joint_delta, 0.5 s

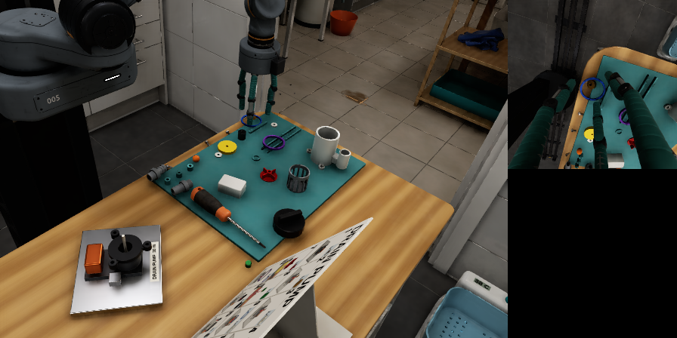R joints -26 -53 49 102 -8 34 100, 269 448 34, -1 0 -100, 50 87 0, 70. Torso joints 778. Base. Camera 883 -309 672, -47 60 -65, 74 67 8

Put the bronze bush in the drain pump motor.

R512492504515505478501500 B500500500
